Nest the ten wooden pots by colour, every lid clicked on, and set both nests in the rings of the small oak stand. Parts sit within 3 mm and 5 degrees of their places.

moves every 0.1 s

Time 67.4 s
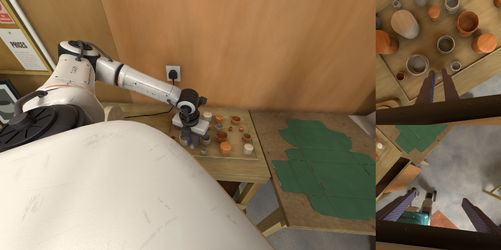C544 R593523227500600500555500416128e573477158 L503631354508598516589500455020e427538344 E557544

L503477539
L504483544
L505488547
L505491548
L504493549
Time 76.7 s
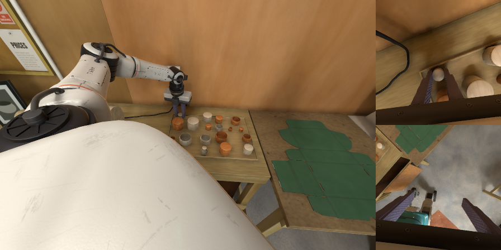C544 R593524227500600500555500416128e573477158 L486639409505598517596500471029e438540348 E557544

hold
hold
L500489500
L501477498
L505469488
L511466477
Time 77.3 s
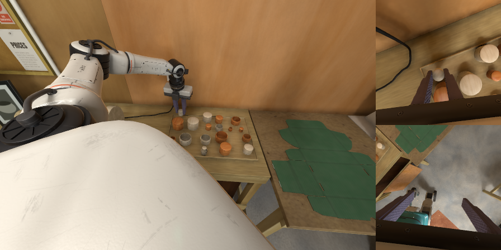C544 R593524227500600500555500416128e573477158 L488629406505598517596500471029e433538347 E557544

L516471468
L519479461499500500500
L520485457
L521488455
L522492454
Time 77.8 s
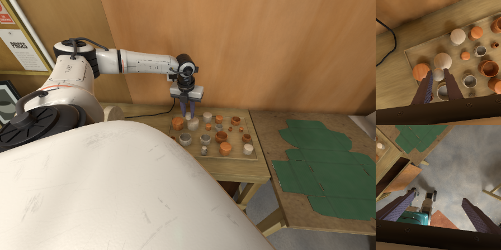C544 R593524227500600500555500416128e573477158 L499618383505598517596500471029e427537344 E557544

L522494455
L521496455
Re500501500 L522498454e513494505
L522500454
L521502457
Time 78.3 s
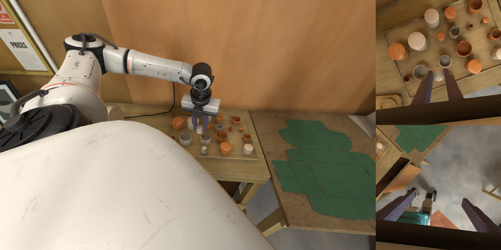C544 R593523227500600500555500416128e573477158 L511617358505598517596500471029e433535347 E557544

L517510464
L512514474
L506515487
L502512496
L500507500
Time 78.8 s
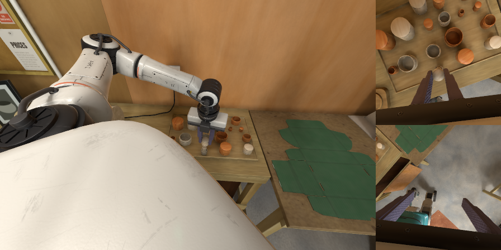C544 R593523227500600500555500416128e573477158 L516623349505599517596500471029e441535349 E557544

hold
hold
L500500500
L500502500
L500511500
L500519500
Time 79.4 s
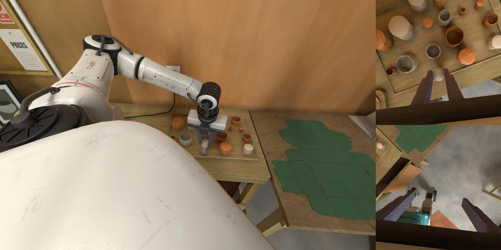C544 R593523227500600500555500416128e573477158 L516627349505599516596500471029e442536349 E557544

Re500501500 L500520499e508501502
L500516499501500500500
L501511500
L500508500
L500507500
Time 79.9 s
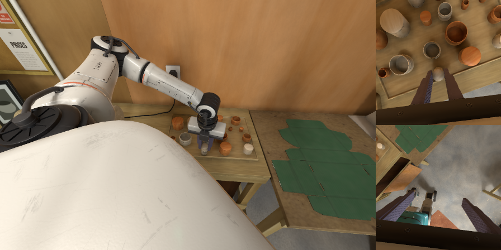C544 R593523227500600500555500416128e573477158 L516634349505598517596501471029e445537350 E557544

L500507500
L500507501
L500509501
L500509501
hold
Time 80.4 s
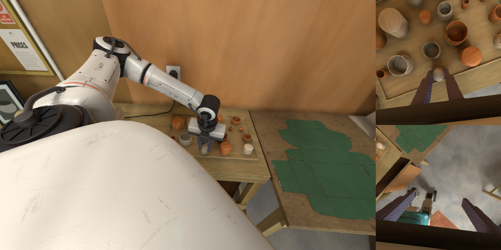C544 R593523227500600500555500416128e573477158 L516635350505598518596501471029e446537351 E557544

hold
L499496500
L500482502499499500500
L508467514500497500500
L515462525500495500500
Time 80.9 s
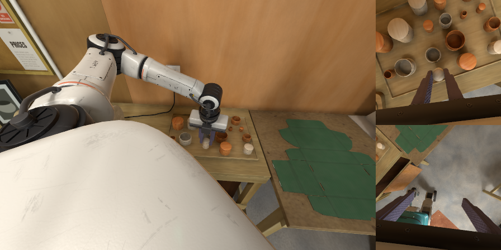C544 R593523227500600500555500416128e573477158 L518625353505598518597500474029e444536350 E557544

L522470536500495500500
L526481543501495500500
L528489547501494500500e529491503
L528494547501494499500
L526498543502495499500
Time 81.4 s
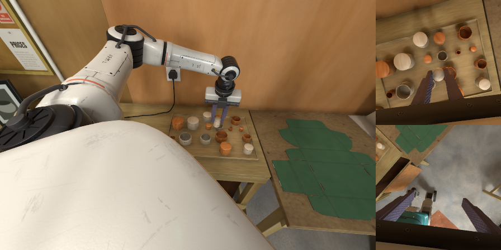C544 R593523227500600500555500416128e573477158 L532617377503598518599500485029e457531351 E557544

L521504536502496499500
L514507524
L506510511501499499500
L502507504
hold
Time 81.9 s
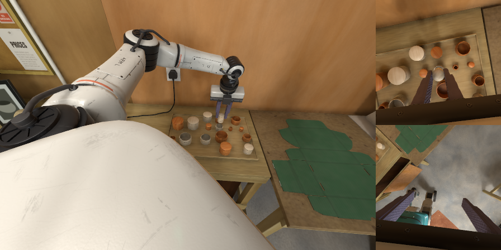C544 R593523227500600500555500416128e573477158 L538620386503598519599499488029e467534351 E557544

hold
hold
L500511499
L501522499
L501525500501500500500
L500521500
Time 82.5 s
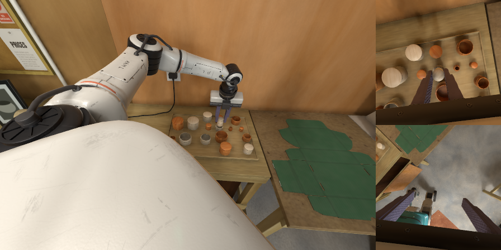C544 R593523227500600500555500416128e573477158 L538628386503598520599499488029e468536351 E557544

L499517500
L500514500500500500510
hold
L500502499
hold
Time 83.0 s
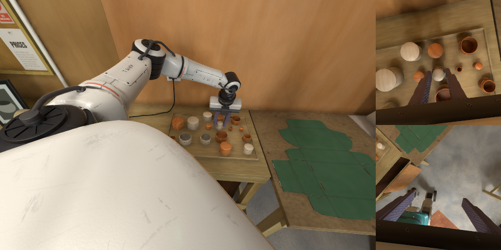C544 R593523227500600500555500416128e573477158 L538633386503598520599499488039e470539351 E557544

hold
hold
L500487500500500500511
L502475498
L512473486499500500500
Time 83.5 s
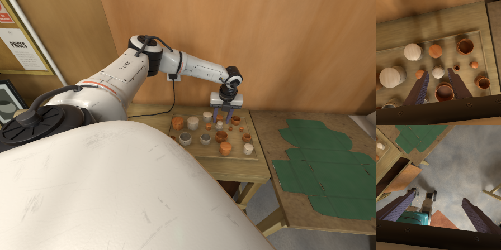C544 R593523227500600500555500416128e573477158 L539626385503598520599499488050e468537351 E557544

L522478471e514487498
L530486462499500501500
L533495458
L534501457
L533503458499500500500
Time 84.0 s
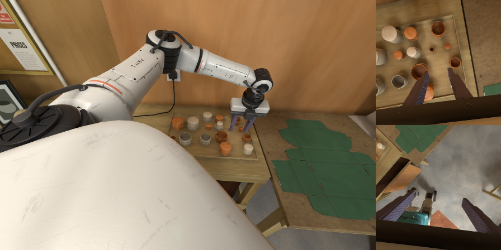C544 R593523227500600500555500416128e573477158 L556622363502598519599500488050e481533348 E557544

L529506462
L524509468499500500500
L516511480
L508510490
L502506497
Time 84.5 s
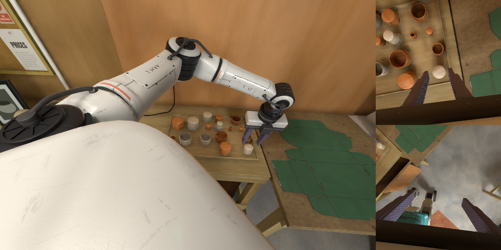C544 R593523227500600500555500416128e573477158 L565627351502598518599500488050e493536344 E557544

hold
hold
hold
L501512500
L501523500
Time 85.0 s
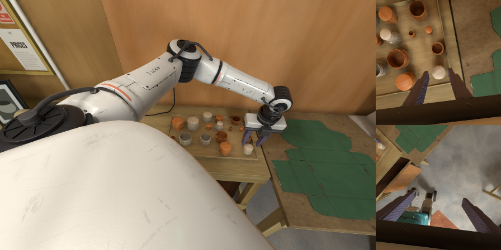C544 R593523227500600500555500416128e573477158 L565631351502598517599500488050e493537344 E557544

L501525500
L501521501500500500478
L500512500
L500504500e502499499
hold
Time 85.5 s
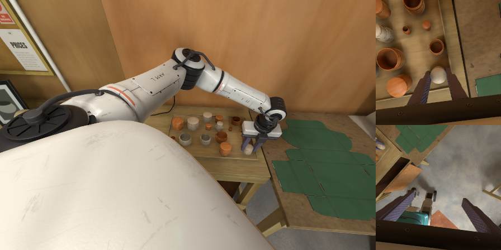C544 R593524227500600500555500416128e573477158 L566639351502598517599500488039e495542343 E557544

L500500500
hold
hold
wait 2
L498487502
L496474506
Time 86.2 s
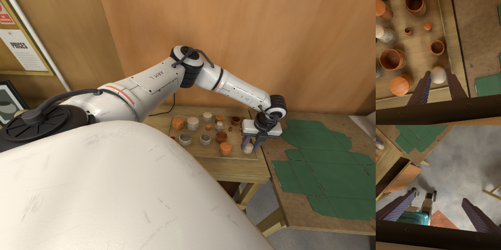C544 R593524227500600500555500416128e573477157 L565635352502598518599500488039e494541343 E557544

L488466516
L479466526
L473471534
L469479539
L467486542
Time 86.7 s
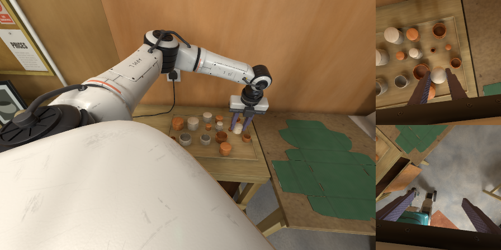C544 R593524227500600500555500416128e573477158 L551619369502598517599500488039e480533349 E557544

L467490542
L470496539
L474501533
L483507521
L492509511
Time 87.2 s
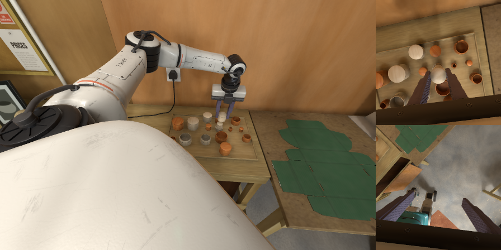C544 R593524227500600500555500416128e573477158 L538620385502599517599500488039e468534351 E557544

L498506504
hold
hold
hold
L500509500e504501500
L500517499e505504500
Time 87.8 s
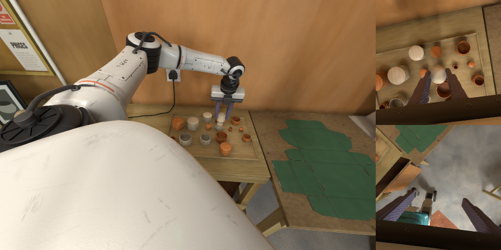C544 R593524227500600500555500416128e573477158 L538622386502598517599500488039e468535351 E557544

L500518499e505506500
L500516500
L500514500
L500512500
L499510500
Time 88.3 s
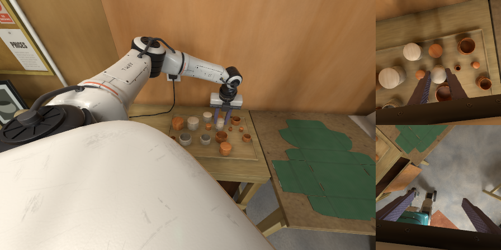C544 R593523227500600500555500416128e573477158 L538630386502598517599500488039e470538351 E557544

L500507500
L500506500
L500507500
L500508501
L500509501
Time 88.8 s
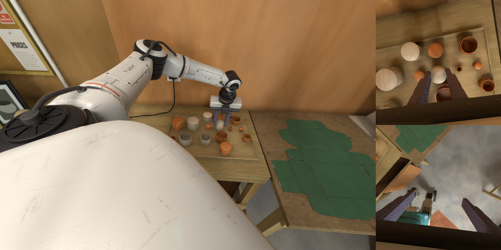C544 R593523227500600500555500416128e573477158 L538633386502598518599500488039e471539351 E557544

L500509501
L500509500
hold
L499509500
hold
hold
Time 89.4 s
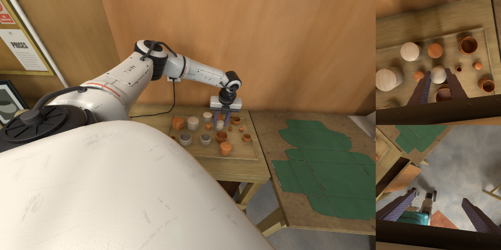C544 R593523227500600500555500416128e573477158 L538633386502598518599500488039e471539351 E557544

L499496500500499500500
L498483499500497500500
L492466493500493500500
L483459483500488500500
L474467473500486500500
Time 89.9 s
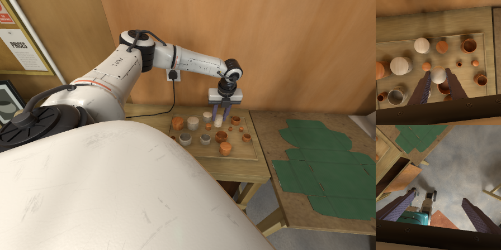C544 R593523227500600500555500416128e573477158 L534621382501598519600500499039e464534351 E557544

L467481466499485500500
L466493466499486500500e469495498
L471500470499489501500
L481506480499493501500
L490509490499495501500
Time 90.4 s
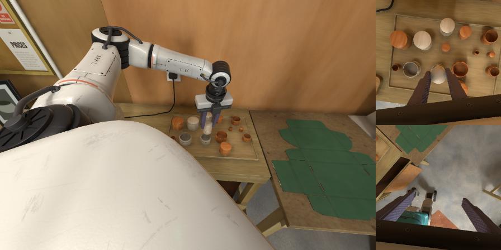C544 R593523227500600500555500416128e573477158 L519618366497598518598499521039e449532350 E557544

L497507496
L500502499
hold
hold
L500511500
L500521500
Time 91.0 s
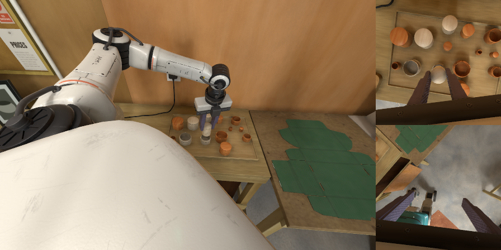C544 R593523227500600500555500416128e573477158 L518620366496598518597500523039e449533350 E557544

L500524500
L500522500
L500518500
L500513499500500500510
L500507499
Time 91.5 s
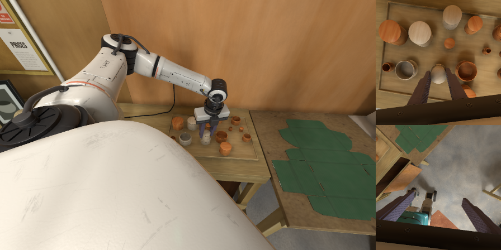C544 R593523227500600500555500416128e573477158 L518631365496598518597500523039e452536351 E557544

hold
hold
hold
hold
L500488501500500500511
L500476503501500500500
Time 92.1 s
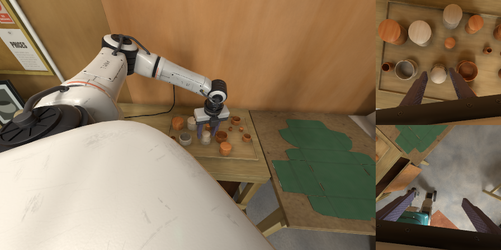C544 R593523227500600500555500416128e573477158 L518630366496598518597500523060e451536351 E557544

L502471514503498500500
L504473527504495501500
L506484541504494502500e515492501
L507495550505494502500
L507502553506494502500
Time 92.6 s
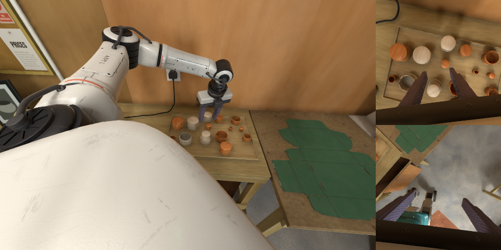C544 R593523227500600500555500416128e573477158 L520619383492597524595500531060e456532351 E557544

L507507552506495502500
L507510546505495501500
L506513538505496501500
L503514523504498501500
L501512510
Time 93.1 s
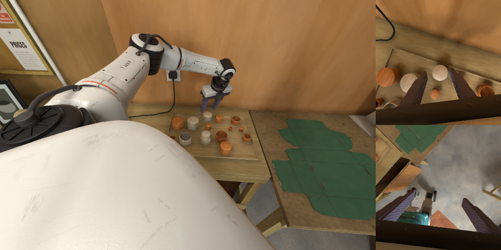C544 R593523227500600500555500416128e573477158 L523624405487594530592501539060e470536351 E557544

L500508503502499500500
hold
hold
hold
L500510501
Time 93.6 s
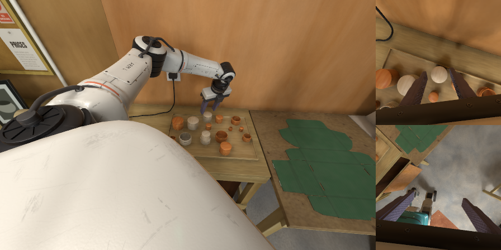C544 R593523227500600500555500416128e573477158 L523626405486594532592500540060e470537351 E557544

L500521501
L501524500
L500519500
L501510499
L500503500
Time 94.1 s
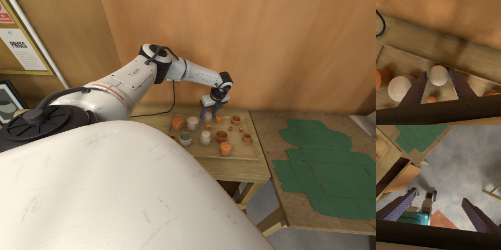C544 R593523227500600500555500416128e573477158 L524636405486594532592500540060e473542350 E557544

hold
L500500500500500500478
L500500500
L500501500
hold
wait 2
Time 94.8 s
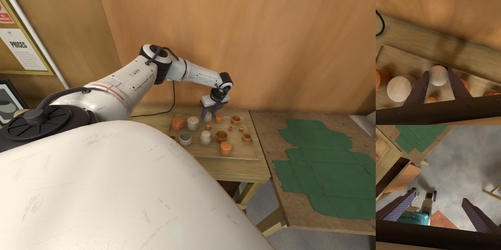C544 R593523227500600500555500416128e573477158 L524636406486594532592500540048e473542350 E557544

hold
hold
L500488499
L499475495
L498465484
L496462473e478477502
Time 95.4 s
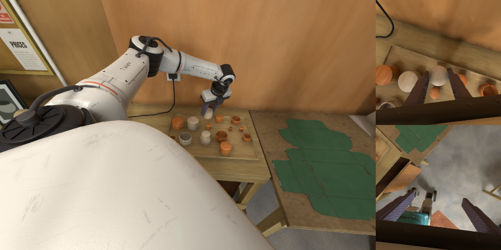C544 R593523227500600500555500416128e573477158 L523625401487594532592499539048e468537351 E557544

L494467463499500500500
L492474455
L492482451
L492488450
L492495453
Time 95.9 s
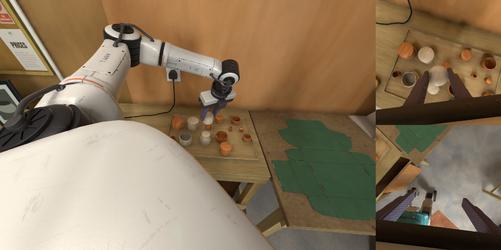C544 R593523227500600500555500416128e573477158 L519614376488594532592499539048e456531351 E557544

L494500461
L496506475
L498509488
L499507495
hold
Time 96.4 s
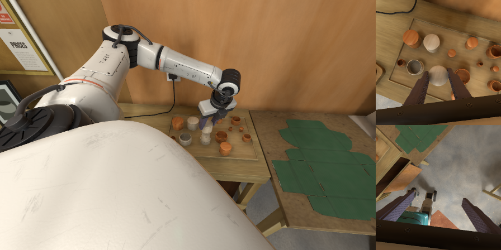C544 R593523227500600500555500416128e573477158 L518616366487594531592500539048e455531351 E557544

hold
hold
L500510500
L500519500501500501500
L501520500e507504501
L501517499e507501500
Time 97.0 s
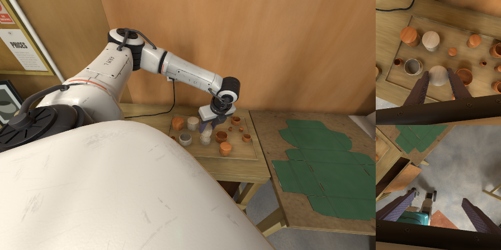C544 R593524227500600500555500416128e573477157 L518623366486594532592501539048e457533351 E557544

L500516500
L500515501
L500512501
L500509500
L500506500
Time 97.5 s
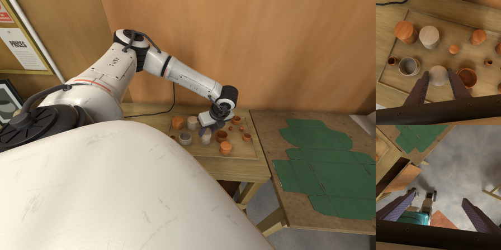C544 R593522227500600500555500417128e573476158 L518629366486594532592500539048e460534351 E557544

L500507500
L500508500
L500509501
L499510501
hold
